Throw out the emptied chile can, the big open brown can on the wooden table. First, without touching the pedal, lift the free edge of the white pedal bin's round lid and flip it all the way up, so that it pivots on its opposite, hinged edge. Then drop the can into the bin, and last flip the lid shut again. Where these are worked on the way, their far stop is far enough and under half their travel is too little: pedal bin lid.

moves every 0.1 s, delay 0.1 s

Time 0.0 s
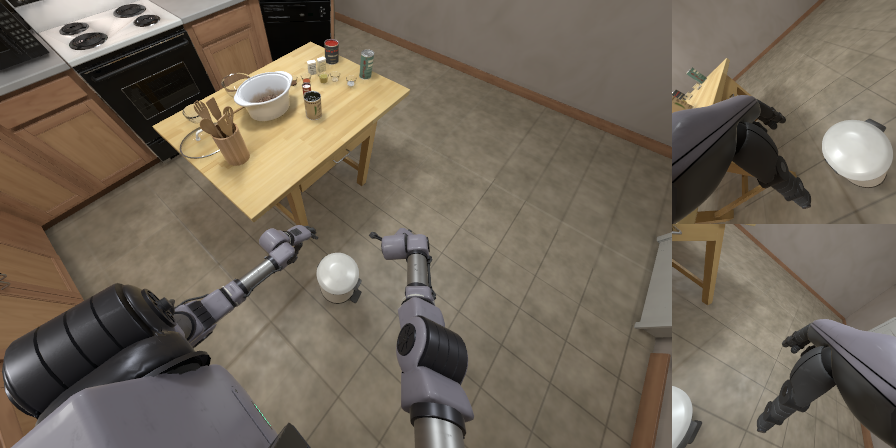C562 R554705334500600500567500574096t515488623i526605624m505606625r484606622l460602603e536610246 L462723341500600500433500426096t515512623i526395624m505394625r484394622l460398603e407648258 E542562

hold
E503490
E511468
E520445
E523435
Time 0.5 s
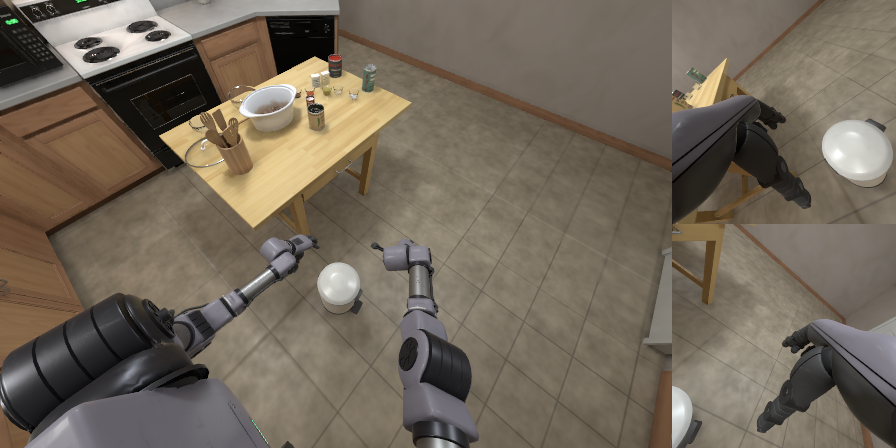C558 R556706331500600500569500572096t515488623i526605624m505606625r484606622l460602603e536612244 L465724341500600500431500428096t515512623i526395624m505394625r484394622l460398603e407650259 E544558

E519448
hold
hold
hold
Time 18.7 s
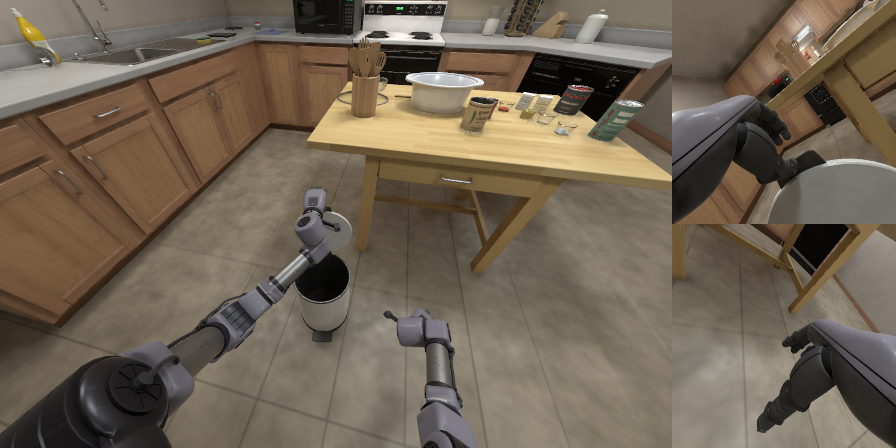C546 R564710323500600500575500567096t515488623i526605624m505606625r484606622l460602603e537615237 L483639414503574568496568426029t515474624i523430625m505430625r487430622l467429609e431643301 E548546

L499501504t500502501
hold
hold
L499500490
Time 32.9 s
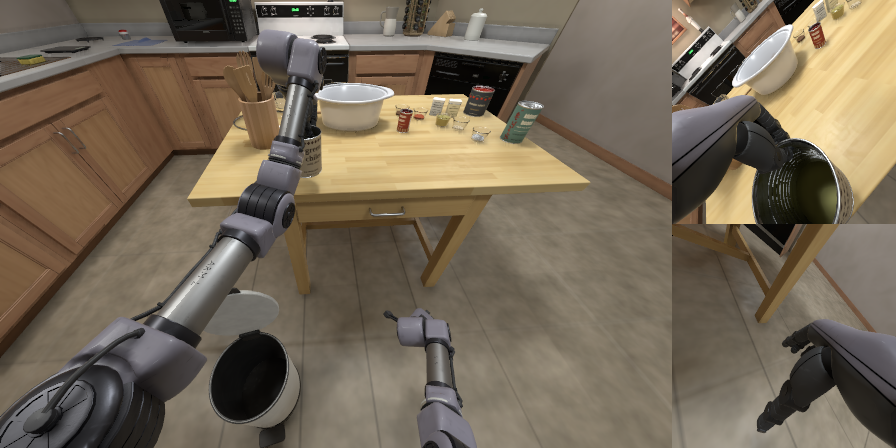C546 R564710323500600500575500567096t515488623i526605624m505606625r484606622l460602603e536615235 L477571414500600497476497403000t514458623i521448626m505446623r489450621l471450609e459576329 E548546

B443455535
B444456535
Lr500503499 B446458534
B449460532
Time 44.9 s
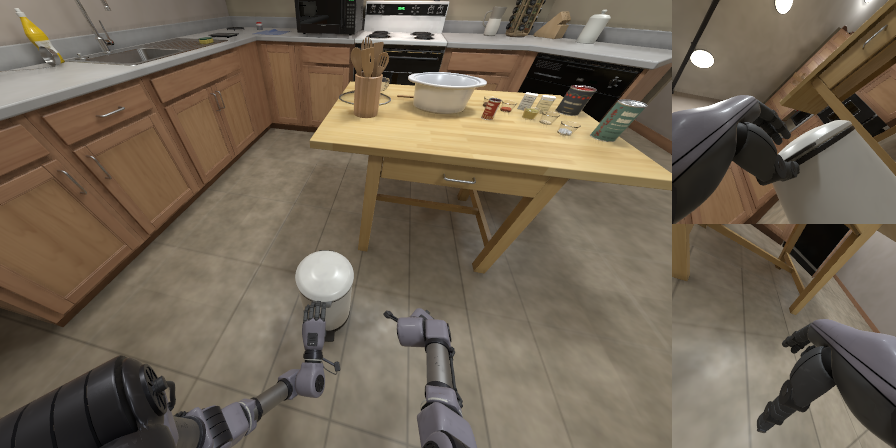C546 R564710323500600500575500567096t515488623i526605624m505606625r484606622l460602603e537615237 L482706334504542591498591458037t515479625i523427625m505427626r487427622l466426609e427658249 E548546

L498485459t500501500i500499500m500499500r500499500l500500499
L499483469t500503500i500497500m500497500r500497500l499497500
L499485478t500506500i501494500m500494500r499494500l499495500
L500492490t500509500i501491500m500491500r499491500l498492501
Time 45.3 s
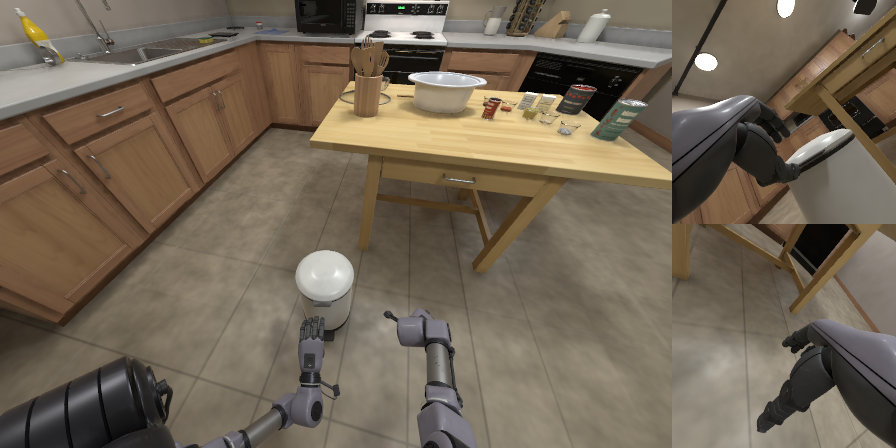C546 R564710323500600500575500567096t515488623i526605624m505606625r484606622l460602603e537615238 L482700319504542591498591458043t515482625i523424625m505424625r487424622l466423609e423656234 E548546

L500497497t500509500i501491500m500491500r499491500l498492500
hold
Li500498500
hold
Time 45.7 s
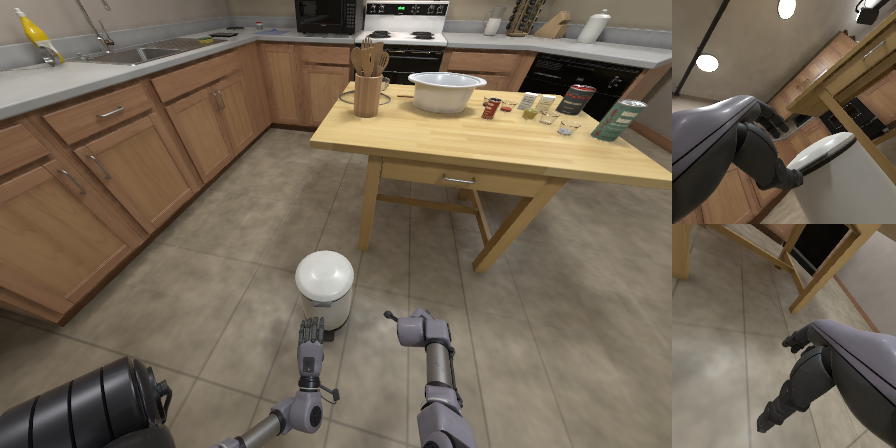C546 R564710323500600500575500567096t515488623i526605624m505606625r484606622l460602603e537615238 L481699317504542591498591458062t515491625i524415625m505414625r486414622l464414609e421655231 E548546

hold
hold
hold
hold
hold
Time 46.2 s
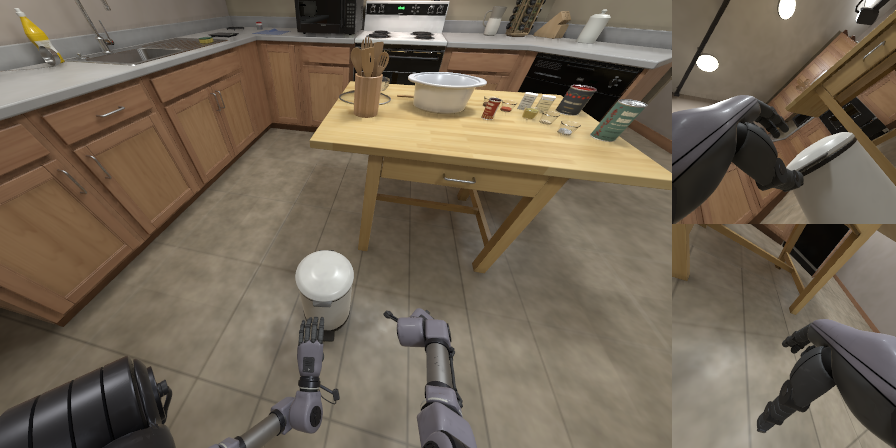C546 R564710323500600500575500567096t515488623i526605624m505606625r484606622l460602603e537615238 L481699317504542591498591458062t515492625i524415625m505414625r486414622l464414609e421655231 E548546

hold
hold
hold
hold
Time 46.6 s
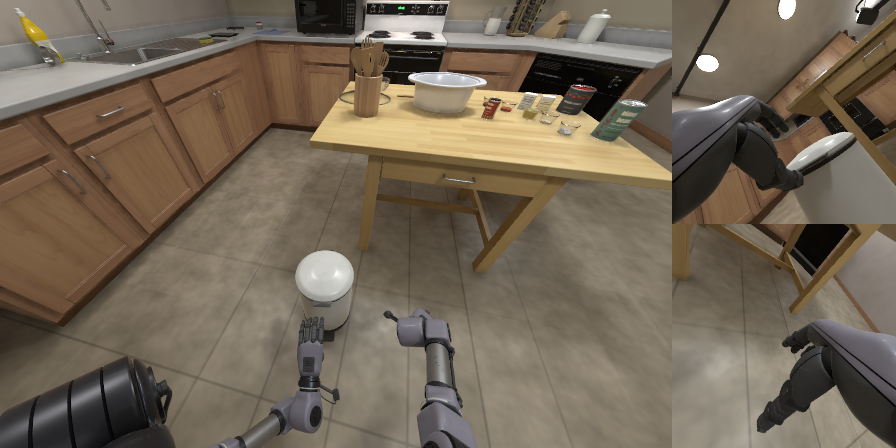C546 R564710323500600500575500567096t515488623i526605624m505606625r484606622l460602603e537615238 L481699317504542591498591458062t515492625i524415625m505414625r486414622l464414609e421655231 E548546

done
